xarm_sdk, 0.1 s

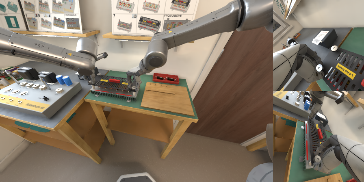R 547 -27 96, -1 0 -100, 76 65 -1, 21, tips 15 32 134, 26 69 136, 7 70 135, -11 43 72. L 632 235 95, 0 0 -100, -65 -76 0, 20, tips 16 -33 134, 26 -68 136, 7 -69 136, -11 -44 71. Base. Head -5 41. Camera 140 -7 420, 75 -6 -65, -8 -100 0
right.set_servo_cartesian([547.2, -26.6, 95.6, -179.6, -0.2, 130.9])
right.set_gripper_position(174)
right.move_thumb(15.5, 31.9, 134.4)
right.move_index(25.7, 68.8, 135.7)
right.move_middle(6.9, 69.7, 135.1)
right.move_ring(-10.8, 43.4, 71.5)
left.set_servo_cartesian([632.2, 235.4, 95.3, -179.8, -0.2, -40.3])
left.set_gripper_position(162)
left.move_thumb(15.7, -32.8, 133.9)
left.move_index(25.8, -68.4, 135.7)
left.move_middle(6.6, -69.2, 135.6)
left.move_ring(-10.6, -43.8, 71.4)
base.move(0.0, 0.0, 0.0)
head.move(-4.7, 40.6)

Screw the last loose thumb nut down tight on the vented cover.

right.set_servo_cartesian([546.4, -26.1, 95.9, -180.0, -0.2, 131.5])
right.set_gripper_position(27)
right.move_thumb(16.5, 46.2, 129.9)
right.move_index(24.8, 59.2, 133.2)
right.move_middle(6.5, 62.2, 132.6)
right.move_ring(-10.8, 43.4, 68.5)
left.set_servo_cartesian([630.9, 235.5, 95.0, -179.9, 0.4, -40.4])
left.set_gripper_position(24)
left.move_thumb(16.7, -47.9, 128.9)
left.move_index(24.4, -60.7, 132.7)
left.move_middle(6.6, -61.4, 132.0)
left.move_ring(-10.6, -43.8, 68.5)
